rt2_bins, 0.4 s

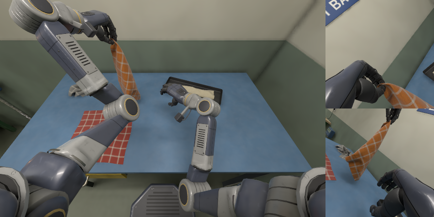R 532 -19 1003, 42 35 -84, 64 53 55, 50, tips 15 14 124, 21 79 125, 4 80 125, -12 81 122, -28 82 109. L 622 201 1243, 46 -11 -88, -78 43 -46, 0, tips 15 -42 123, 20 -56 125, 4 -54 125, -12 -50 122, -28 -51 109. Base. Head 0 52. Camera 109 0 1462, 61 0 -79, 0 -100 0

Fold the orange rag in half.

0 126 126 129 132 124 132 121 128 128 128 128 128 128 128 128 128 128 128 128 128 128 128 119 116 150 118 122 139 255 128 128 128 128 128 128 128 128 128 128 128 128 128 128 128 128 128 128 128 128
